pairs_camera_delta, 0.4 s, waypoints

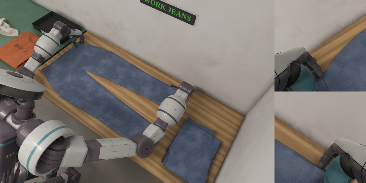R 342 32 1633, -4 59 81, 58 -64 50, 38, tips 22 29 153, 30 87 154, 6 88 154. L -495 -405 1901, -5 59 80, -57 64 -51, 40, tips 21 -28 153, 30 -88 155, 6 -88 155. Base. Camera 1348, 4 -58 -81

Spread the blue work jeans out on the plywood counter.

R: position x=-3 y=+5 z=+0 rotation rx=+0.1 ry=+0.0 rz=+0.0 grip=-38 thumb thumb_x=+3 thumb_y=+35 thumb_z=-10 index index_x=+0 index_y=-24 index_z=-6 middle middle_x=+0 middle_y=-15 middle_z=-4 | L: position x=-2 y=+5 z=+1 rotation rx=+0.1 ry=+0.1 rz=+0.0 grip=-40 thumb thumb_x=+3 thumb_y=-37 thumb_z=-11 index index_x=+0 index_y=+24 index_z=-7 middle middle_x=+0 middle_y=+16 middle_z=-4 | base forward=+0 left=+0 turn_left=+0.0
